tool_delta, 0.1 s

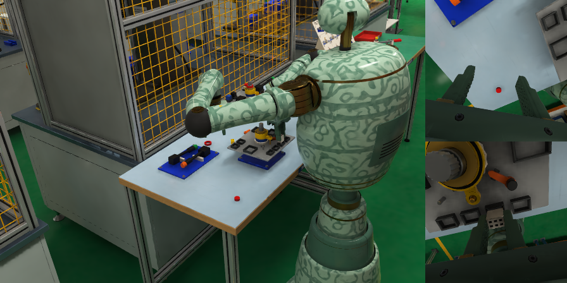R 219 871 1580, 8 100 -1, 61 -4 79, 23. L -48 780 1473, -1 100 0, 99 1 16, 62. Base. Camera 990, -3 49 87, 100 7 0

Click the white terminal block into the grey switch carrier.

R501500508499500500477 L500500500500500500499 B500500500
